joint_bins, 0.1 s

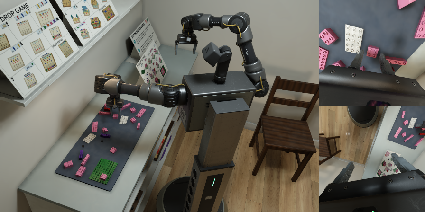R joints 155 -14 -133 84 -24 67 -155, 453 61 1298, 0 0 -100, 0 100 0, 110. L joints 88 66 -117 94 -61 -3 98, 438 518 851, -1 0 -100, 33 94 -1, 46. Torso joints 788. Base. Camera -1102 649 2266, 73 -21 -66, -22 -97 6

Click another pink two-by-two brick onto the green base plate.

128 128 128 128 128 128 128 255 128 128 128 127 128 128 128 106 128 128 128 128
